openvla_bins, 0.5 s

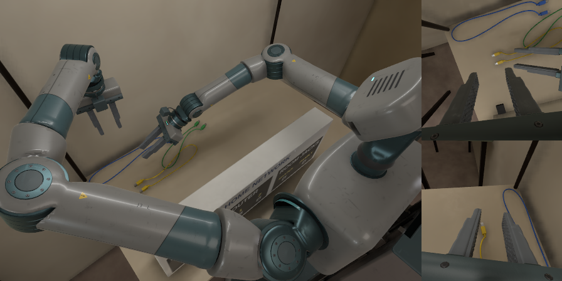R -252 39 996, -72 62 30, -39 -73 56, 36. L -321 -44 831, -5 56 82, 86 -40 33, 46. Base. Camera 997, 0 -63 -78

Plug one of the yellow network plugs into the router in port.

121 128 136 126 130 130 72 128 129 129 129 119 117 92 128 128 128
